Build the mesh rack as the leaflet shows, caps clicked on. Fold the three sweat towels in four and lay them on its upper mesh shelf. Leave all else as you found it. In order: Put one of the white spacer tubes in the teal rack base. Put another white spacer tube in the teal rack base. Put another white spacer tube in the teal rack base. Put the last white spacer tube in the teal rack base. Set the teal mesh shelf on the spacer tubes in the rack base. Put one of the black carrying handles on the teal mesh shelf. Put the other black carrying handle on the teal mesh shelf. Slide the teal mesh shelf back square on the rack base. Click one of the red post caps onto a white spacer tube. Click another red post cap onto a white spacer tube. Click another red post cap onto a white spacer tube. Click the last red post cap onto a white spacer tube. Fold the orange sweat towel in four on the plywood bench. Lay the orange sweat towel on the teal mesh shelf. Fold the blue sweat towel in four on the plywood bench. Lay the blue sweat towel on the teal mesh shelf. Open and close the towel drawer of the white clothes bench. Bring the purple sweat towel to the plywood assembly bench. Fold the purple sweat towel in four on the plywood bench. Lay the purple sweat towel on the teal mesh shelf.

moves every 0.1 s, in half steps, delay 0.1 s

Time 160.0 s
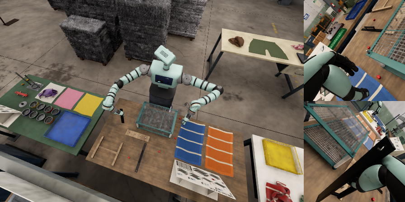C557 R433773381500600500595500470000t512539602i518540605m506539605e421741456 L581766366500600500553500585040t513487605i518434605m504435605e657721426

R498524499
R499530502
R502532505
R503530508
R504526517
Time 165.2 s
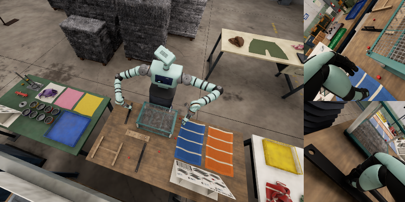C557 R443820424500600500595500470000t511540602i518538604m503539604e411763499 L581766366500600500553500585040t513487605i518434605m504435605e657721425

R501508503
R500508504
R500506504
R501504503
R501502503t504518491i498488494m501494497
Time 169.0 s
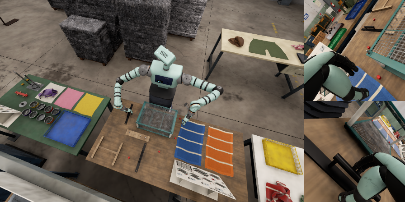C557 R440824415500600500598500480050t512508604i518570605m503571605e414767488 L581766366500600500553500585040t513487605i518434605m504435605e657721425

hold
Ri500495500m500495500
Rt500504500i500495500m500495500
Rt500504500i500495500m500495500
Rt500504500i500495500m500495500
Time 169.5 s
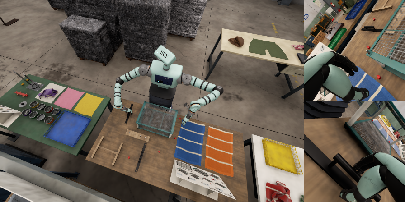C557 R440824415500600500598500480039t512513604i518564605m503565605e414767489 L581766366500600500553500585040t513487605i518434605m504435605e657721425

Rt500504500i500496500m500495500
Rt500504500i500496500m500495500
Rt500504500i500496500m500495500
Rt500504500i500496500m500495500
Rt500505500i500496500m500495500
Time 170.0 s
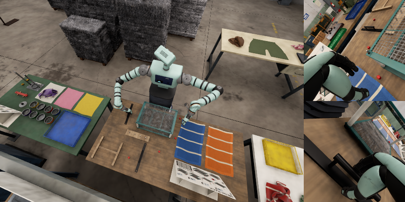C557 R440824415500600500598500480026t513519605i518558605m503557605e414767489 L581766366500600500553500585040t513487605i518434605m504435605e657721425

Rt500505500i500496500m500495500
Rt500505500i500495500m500495500
Rt500505500i500495500m500495500
Rt500505500i500495500m500495500
Rt500505500i500495500m500495500
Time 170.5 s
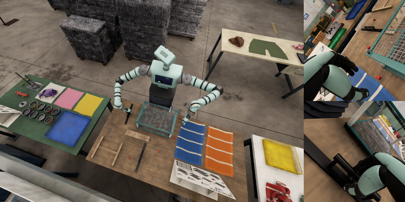C557 R440824415500600500598500480012t513526605i518551605m503550605e414767489 L581766366500600500553500585040t513487605i518434605m504435605e657721425

Rt500505500i500495500m500495500
Rt500505500i500495500m500495500
Rt500505500i500495500
Rt500505500
Rt500507498i499495498m500497499
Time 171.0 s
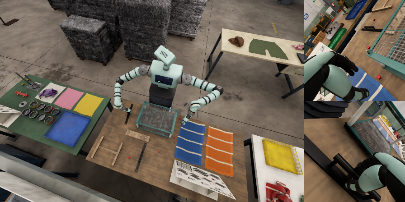C557 R440824415500600500598500480000t513533605i518544606m503542605e414767489 L581766366500600500553500585040t513487605i518434605m504435605e657721425

Rt502516493i499489495m501494497
Rt503524487i498483491m501491495
Rt504525487i498482491
Rt504522488
R502494501t504520489
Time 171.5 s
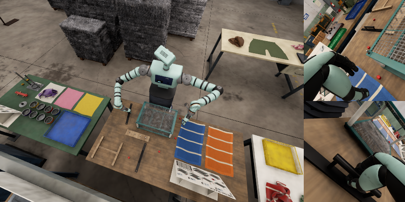C557 R440824415500600500598500480000t512539603i518542605m504539604e414767489 L581766366500600500553500585040t513487605i518434605m504435605e657721425

R500492500
R499488502
R501486503
R501484503
R501480503
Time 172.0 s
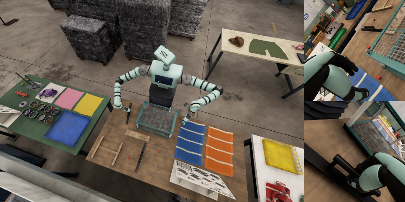C557 R440822415500600500598500480000t512538603i518542605m505539604e414766489 L581766366500600500553500585040t513487605i518434605m504435605e657721425

R502480501
R500480500
R499482502
R501484503t504520490
R501488503
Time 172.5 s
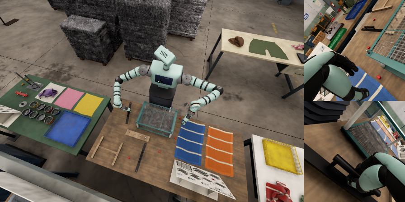C557 R440818415500600500598500480000t512538603i518542605m505539604e412764489 L581766366500600500553500585040t513487605i518434605m504435605e657721425

R501490503
hold
hold
hold
R502490501i498482490
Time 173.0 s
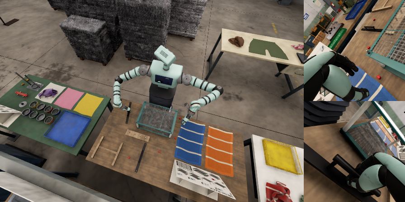C557 R440816415500600500598500480000t512538603i518541605m505539604e412763489 L581766366500600500553500585040t513487605i518434605m504435605e657721425

R504482500500502500500
R507474499500504500500
R511466500500504500500t505521489
R512462498500506500500
R512462498500506500500
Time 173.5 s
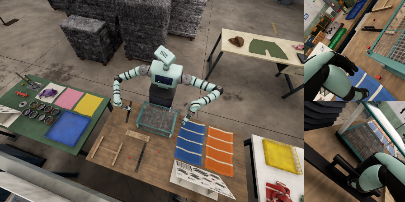C557 R442810415500600500597500477000t512538603i517541605m505539604e411760489 L581766366500600500553500585040t513487605i518434605m504435605e657721425

R512460498500506500500
R512460498500506500500
R512460498500506500500
R512460498500506500500
R512460498500506500500
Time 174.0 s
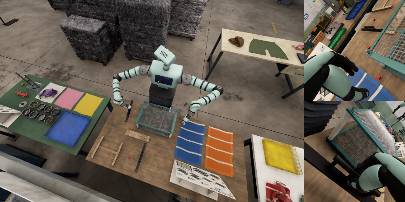C557 R445800414499600500596501471000t512538603i517541605m505539604e410755489 L581766366500600500553500585040t513487605i518434605m504435605e657721425

R512462498498506499500
R513460499498504499500
R511460500500506500500
R512460498500506500500
R512460498500506500500
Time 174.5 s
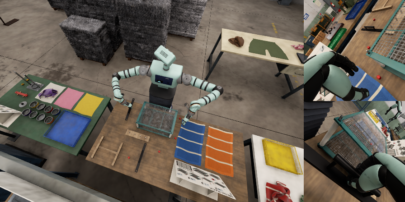C557 R448790413499600500594501466000t512538603i517541605m505539604e408750489 L581766366500600500553500585040t513487605i518434605m504435605e657721425

R512460498500506500500
R512460498501506498500
R513462499501506498500
R516464498
R522468494498504499500
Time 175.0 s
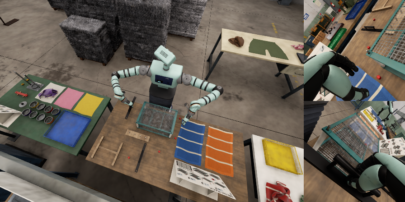C557 R451780412500600500592500460000t512538603i517541605m505539604e408744488 L581766366500600500553500585040t513487605i518434605m504435605e657721425

R529476493500504500500
R534484491500502500500
R537492490
R537496490t505520490
R536496492i498482490
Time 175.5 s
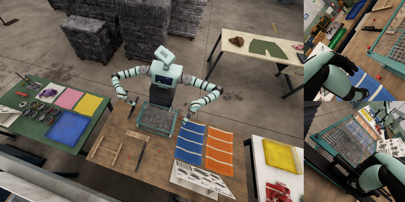C557 R460775409500600500591500458000t512538603i517541605m505539604e409743483 L581766366500600500553500585040t513487605i518434605m504435605e657721425

R536496492
R536496492
R537498490
R537496490
R536500492
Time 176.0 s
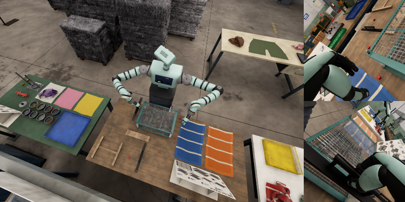C557 R470775406500600500591500459000t512538603i518541605m505539604e411745475 L581766366500600500553500585040t513487605i518434605m504435605e657721425

R536502492
R529506493
R521510496
R513508499
R506504501t506520490
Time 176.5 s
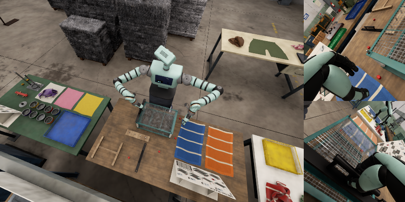C557 R478778403500600500591500459000t512538603i518541605m505539604e414748469 L581766366500600500553500585040t513487605i518434605m504435605e657721425

hold
hold
hold
hold
R499498502500502500500
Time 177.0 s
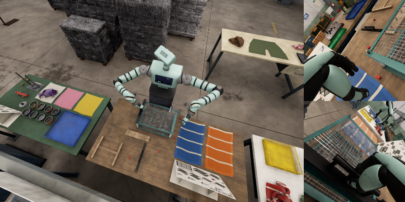C557 R478778403500600500591500459000t512538603i518541605m505539604e415748468 L581766366500600500553500585040t513487605i518434605m504435605e657721425

R500500500
hold
R499498502500502500500
R499498502i498482490
hold
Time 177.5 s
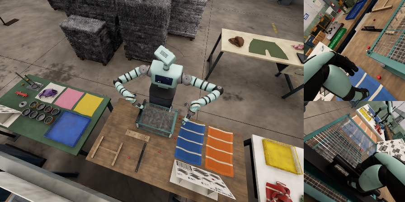C557 R478779403500600500590500457000t512538603i518541605m505539604e415748468 L581766366500600500553500585040t513487605i518434605m504435605e657721425

R499498502
hold
R501498503
hold
hold
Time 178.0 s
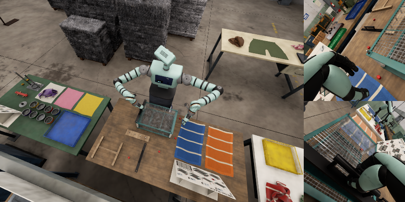C557 R478779403500600500590500457000t512538603i517541605m505539604e415749469 L581766366500600500553500585040t513487605i518434605m504435605e657721425

hold
hold
hold
hold
Ri498481490
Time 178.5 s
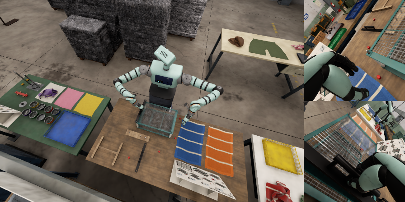C557 R478779403500600500590500457000t512538603i517541605m505539604e415749468 L581766366500600500553500585040t513487605i518434605m504435605e657721425

hold
hold
hold
hold
hold
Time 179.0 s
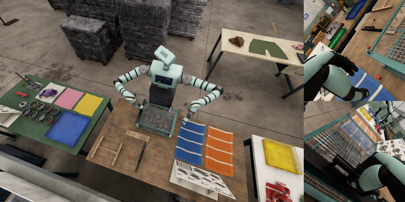C557 R478779403500600500590500457000t512538603i518541605m505539604e415749468 L581766366500600500553500585040t513487605i518434605m504435605e657721425

hold
Ri498481489
hold
hold
hold
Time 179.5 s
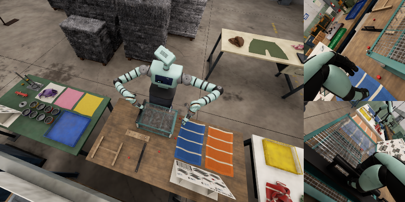C557 R478779403500600500590500457000t512538603i518541605m505539604e415749468 L581766366500600500553500585040t513487605i518434605m504435605e657721425

hold
Rt507520490
R499500502
hold
R501500503
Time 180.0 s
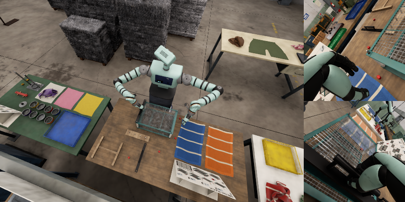C557 R478780403500600500590500457000t512538603i518541605m505539604e415749469 L581766366500600500553500585040t513487605i518434605m504435605e657721425

R501500503
R498500504
R498500504
R501500503
R501502503
